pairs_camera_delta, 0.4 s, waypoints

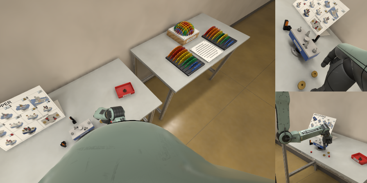R -235 207 909, -1 54 84, -90 -38 23, 46, tips 20 13 149, 20 104 151, 8 52 90, -13 48 80. Base. Camera 988, 0 -53 -85

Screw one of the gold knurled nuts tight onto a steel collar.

position x=+7 y=+21 z=+33 rotation rx=+0.6 ry=+0.8 rz=-0.5 grip=-20 thumb thumb_x=+0 thumb_y=+15 thumb_z=+0 index index_x=+0 index_y=-16 index_z=+0 middle middle_x=+0 middle_y=+0 middle_z=+0 ring ring_x=+0 ring_y=+0 ring_z=+0 | base forward=+0 left=+0 turn_left=+0.0
